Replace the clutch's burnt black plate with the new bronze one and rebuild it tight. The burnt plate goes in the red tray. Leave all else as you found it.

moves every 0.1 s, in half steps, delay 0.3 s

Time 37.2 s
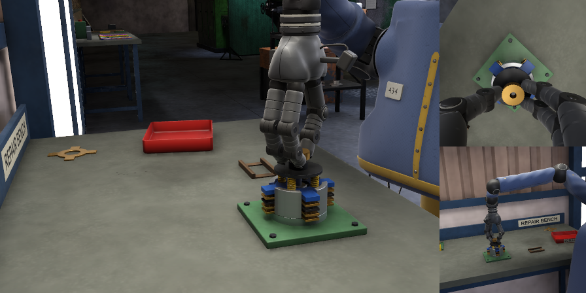C515 R531553445500600500443500418026t500474676i515523677m485523677e521456555

R503496499500394500500e530470501
R503496499500392500500m500490497
R503496497500390500500
R503496497500388500500e539464501
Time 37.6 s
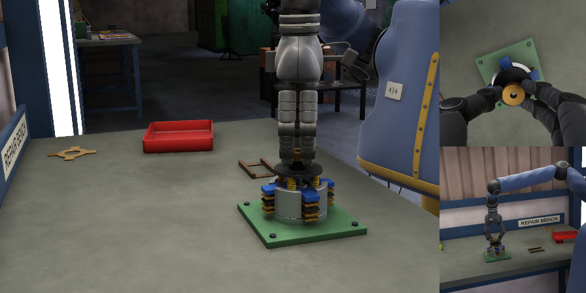C515 R531554445500600500502500400025t500475676i515522677m485522677e525451556

R503496499499388502500
R504496500499388502500
R504496500502386501500e546466497
R505496498502384501500
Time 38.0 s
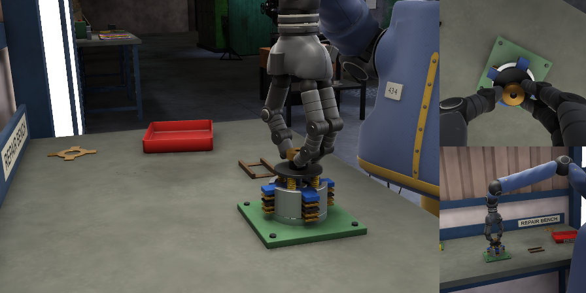C515 R530553445500600500566500425025t500475676i515522677m485522677e531445557

R505496498499384502500
R504496500500382500500e550470499
R504496500500388500500
R506496500500402500500
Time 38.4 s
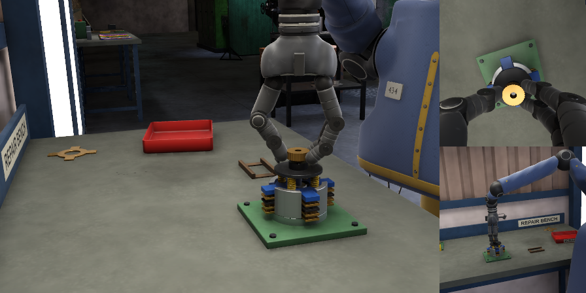C515 R530553445500600500600500498025t500475676i515522677m485522677e540438557

R504496502499412502500
R504496502499416502500e519492497
R504494502500416500500e508498497
R504496502500416500500e494504498
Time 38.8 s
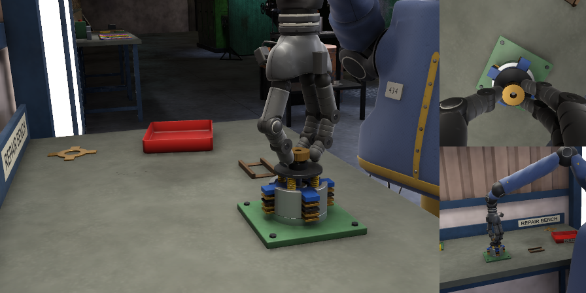C515 R530553444500600500574500568025t500475676i515522677m485522677e550432557

R504496502500416500500e499502497
R504496502500416500500e496504498
R504496502499416502500e492506499
R502496501499418502500e492506499
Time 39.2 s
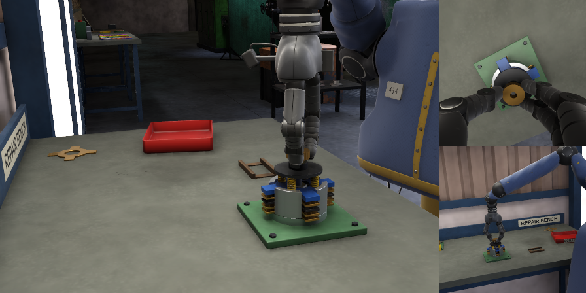C515 R531553444500600500514500599025t500475676i515522677m485522677e554430557

R502496501500418500500e497502497
R502496501500416500500e497504497
R502496501500416500500e492506499
R501496503500416500500e494506498
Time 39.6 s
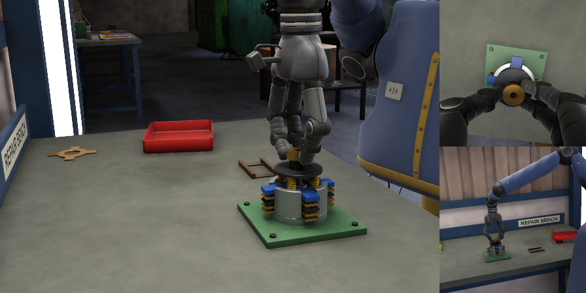C515 R531553444500600500455500589025t500475676i515522677m485522677e554430557

R502496501500416500500e495504496
R502496501499416502500e499502497
R500496500499416502500e500502496
R500496500500416500500e498504495
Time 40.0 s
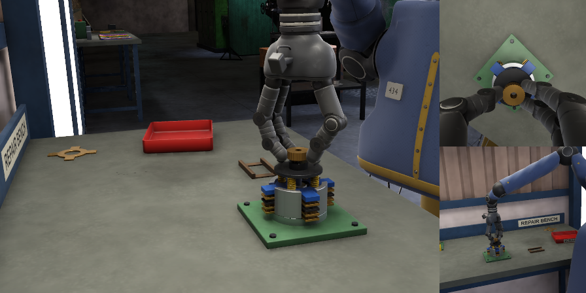C515 R531553445500600500412500547025t500475676i515522677m485522677e553430557

R500496500502416501500e493506497
R500496500500418500500e497504497
R501496498500444500500
R501496498500476500500
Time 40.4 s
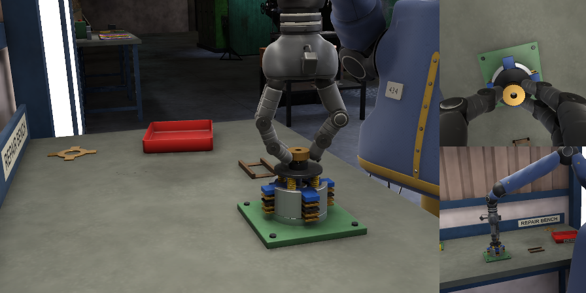C515 R531553445500600500401500488025t500475676i515522677m485522677e553430557

hold
hold
R501496498499506502500t500510497i500494498m500493498
R501496498499512502500t500502500i500499500m500499500
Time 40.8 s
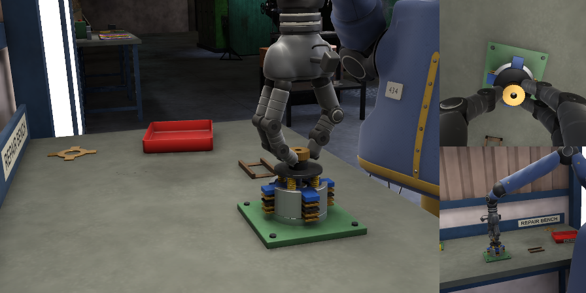C515 R531553445500600500407500463025t500475676i515522677m485522677e555430557

R501496498500530500500t500499500i500501500m500501500
R501496498500552500500t500498500i500503500m500503500
R500498500498582499500t500497500i500504500m500504500
R502498501498608499500t500496499i500506500m500506500
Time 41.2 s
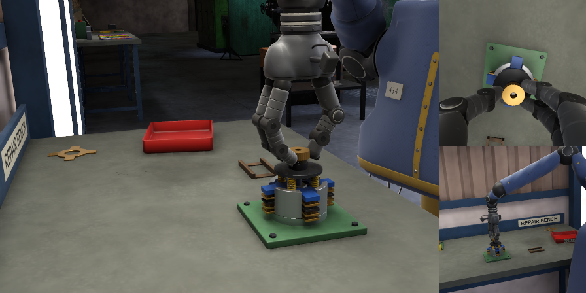C515 R531553445500600500405500468027t500474677i515523677m485523678e555429557

R502498501500620500500t500496499
R503498499500620500500t500497500i500504500
R504498500500616500500m500502500
R504498502500614500500i500502501
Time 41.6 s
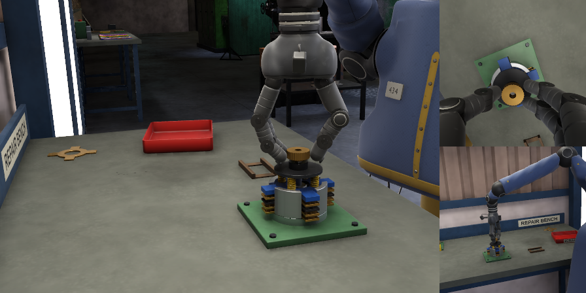C515 R530553445500600500409500541038t500469676i515528677m485529678e544435558

R502498501500614500500
R502500501500614500500
R502500501500612500500
R502498501500610500500
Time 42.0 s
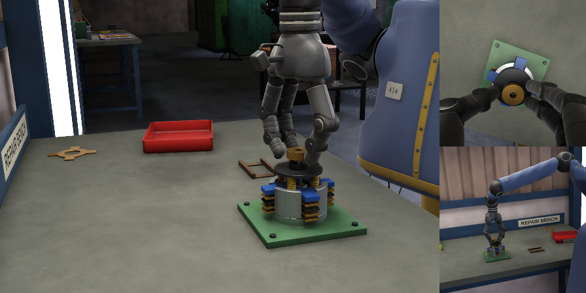C515 R531553445500600499470501595042t500467676i515531678m485531678e534442558

R502498501500608500500
R504500500500608500500
R504500500500608500500
R503498499500606500500
